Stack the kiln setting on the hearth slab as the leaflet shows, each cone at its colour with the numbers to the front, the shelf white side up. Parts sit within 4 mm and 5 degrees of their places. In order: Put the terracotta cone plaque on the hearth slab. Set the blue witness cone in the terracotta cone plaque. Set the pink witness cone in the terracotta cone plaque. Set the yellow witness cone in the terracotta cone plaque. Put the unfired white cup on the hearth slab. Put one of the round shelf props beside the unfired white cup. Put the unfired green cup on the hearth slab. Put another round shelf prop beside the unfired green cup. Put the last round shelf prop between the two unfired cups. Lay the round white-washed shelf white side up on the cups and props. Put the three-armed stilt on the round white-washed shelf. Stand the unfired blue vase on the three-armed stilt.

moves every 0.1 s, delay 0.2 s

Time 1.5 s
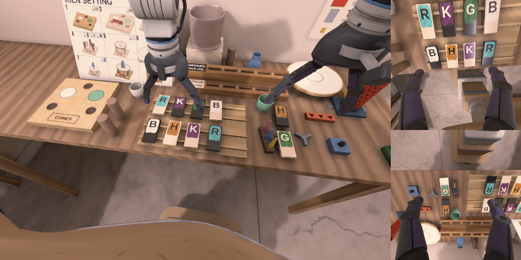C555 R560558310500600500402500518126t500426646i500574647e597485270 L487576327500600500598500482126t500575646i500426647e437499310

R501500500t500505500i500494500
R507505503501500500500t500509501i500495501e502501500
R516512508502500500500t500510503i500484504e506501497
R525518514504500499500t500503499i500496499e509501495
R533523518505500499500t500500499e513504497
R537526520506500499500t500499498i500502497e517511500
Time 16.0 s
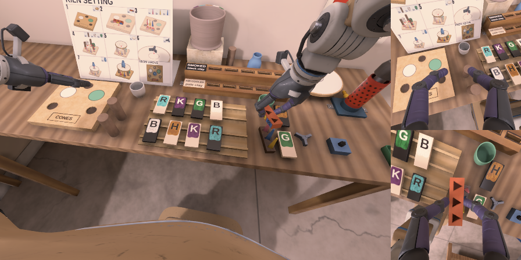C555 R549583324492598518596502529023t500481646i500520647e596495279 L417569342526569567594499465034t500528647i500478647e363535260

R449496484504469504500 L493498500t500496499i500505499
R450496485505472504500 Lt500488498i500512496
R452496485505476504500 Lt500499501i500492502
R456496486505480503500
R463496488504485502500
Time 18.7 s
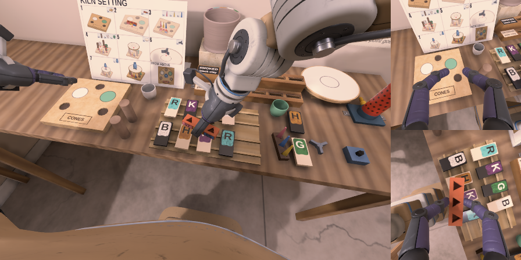C555 R506581312470594517551500586023t500481646i500520647e576495284 L413568342526567570594500465026t500521646i500479646e361538257

B522557536
B523561538
B523564540
B524566541
B524565541
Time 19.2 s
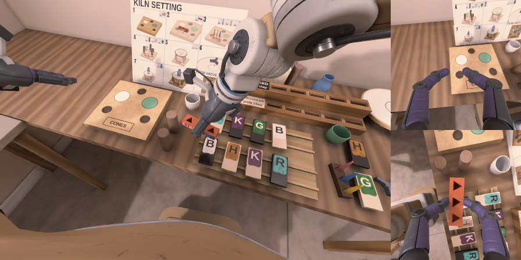C555 R506581312470594517551500586023t500481646i500520647e580495280 L413568342526567570594500465026t500521646i500479646e365538256

B523562539
B521558536
B520552533
B517544528
B514537523
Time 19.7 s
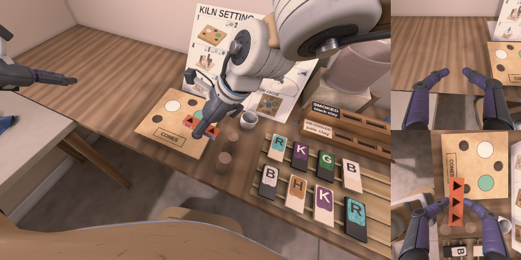C555 R507581311471594517551500586023t500481646i500520647e580495281 L414568342526567570594500465026t500521646i500479646e365538256

B511529518
B508520513
B504510507
hold
hold
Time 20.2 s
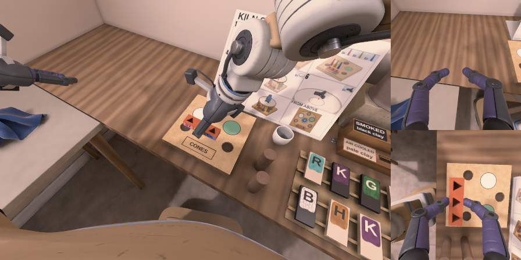C555 R507581311471594517551500586023t500481646i500520647e578495283 L414568342526567570594500465026t500521646i500479646e363538256

hold
hold
hold
hold
hold
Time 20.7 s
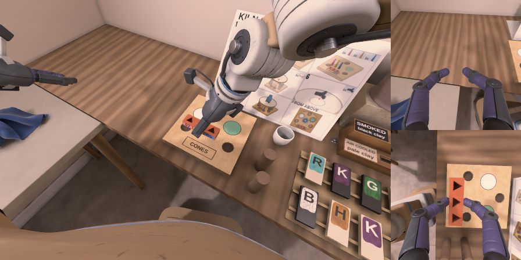C555 R506581312470594517551500586023t500481646i500520647e577495283 L413568342526567570594500465026t500521646i500479646e362538256

hold
hold
R501510498
R500522498
R500533498
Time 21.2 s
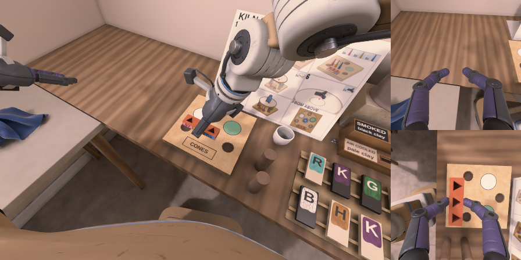C555 R506584312470594517551500586023t500481646i500520647e577496284 L413568342526567570594500465026t500521646i500479646e362538256

R500537498
R501535498
R501529498
R501521498
R501513498
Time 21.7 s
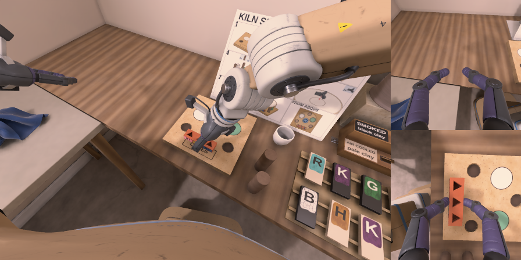C555 R506600311470594517551501586023t500481646i500520647e574508289 L413568342526567570594500465026t500521646i500479646e362538256

R501506498t500508497i500489497
Rt500506498i500493498
Rt500505498i500494498
hold
Ri500493498
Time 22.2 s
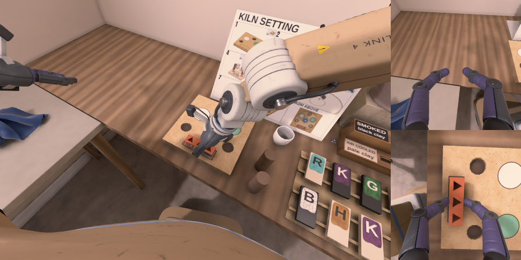C555 R506604311470594517551500586024t500481646i500521647e574510290 L413568342526567570594500465026t500521646i500479646e362538256

Rt500504499
hold
hold
R500500499
R500502499
R500504499
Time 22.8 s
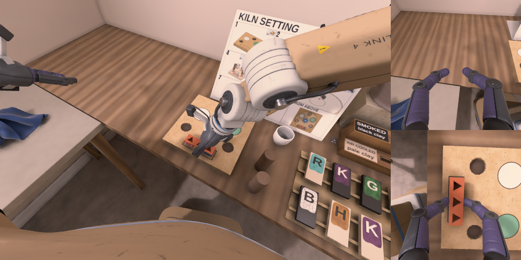C555 R506605311470594517551500586024t500480646i500521647e574510290 L413568342526567570594500465026t500521646i500479646e362538256

R500503499
hold
Rt500506498i500491498
Rt500507498i500490497
Ri500489497
Rt500508497i500488496
Rt500509497i500486496
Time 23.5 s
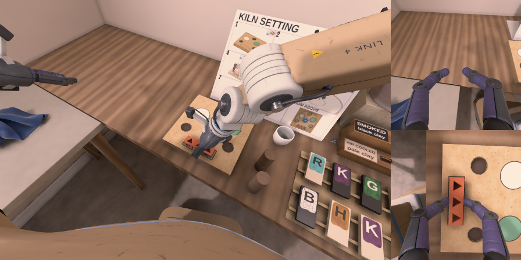C555 R506606311470594517551500586023t500481646i500520647e573512290 L413568342526567570594500465026t500521646i500479646e362538256

Ri500486495
hold
Rt500507498i500489497
Rt500502499i500496499
Rt500499500i500501500
Rt500497500i500503500
R501498499t500495500i500505500
Rt500489500i500510500
R501497499t500492500i500507500
R501489499
